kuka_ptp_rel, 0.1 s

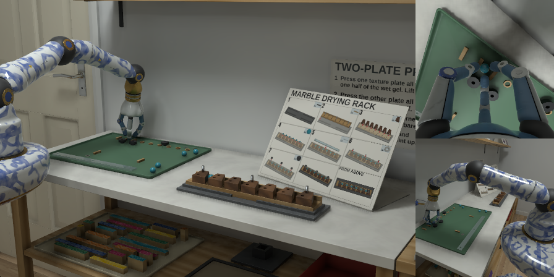R joints -15 69 -32 54 49 63 64, 704 68 30, 9 23 -97, 11 -97 -22, 23, tips 0 -20 147, 17 10 147, -17 10 147. Torso joints 533. Base. Camera -947 -1415 597, 80 54 -26, 56 -83 -1

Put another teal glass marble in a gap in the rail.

PTP_REL {A1 0.07, A2 0.12, A3 0.05, A4 -0.07, A5 0.02, A6 -0.06, A7 -0.04}
GRIP(22.8)
